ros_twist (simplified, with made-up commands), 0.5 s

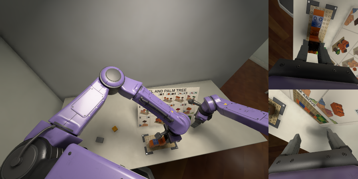R 540 -250 881, 0 0 -100, 97 -25 0, 80. L 358 -90 902, 0 0 -100, 86 51 0, 31. Base. Camera 122 28 1538, 61 23 -76, 35 -93 0

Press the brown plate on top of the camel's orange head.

right_twist: {linear: {x: 0.000, y: 0.000, z: 0.000}, angular: {x: 0.00, y: 0.00, z: 0.00}}
right_gripper: {position: 0.080}
left_twist: {linear: {x: 0.000, y: 0.000, z: 0.001}, angular: {x: 0.00, y: 0.00, z: 0.00}}
left_gripper: {position: 0.051}
cmd_vel: {linear: {x: 0.000, y: 0.000}, angular: {z: 0.000}}
